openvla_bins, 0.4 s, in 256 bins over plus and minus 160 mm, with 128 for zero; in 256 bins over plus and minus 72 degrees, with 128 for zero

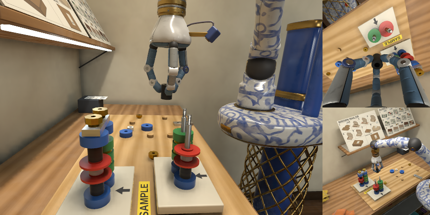R 14 -46 438, -5 97 25, -78 12 -61, 20, tips 0 -16 146, 17 10 146, -16 9 146. Base. Camera 300, 4 -97 -25

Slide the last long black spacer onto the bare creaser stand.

160 141 91 128 134 130 8 128 128 128 128 128 128 128 128 128 128 128 128
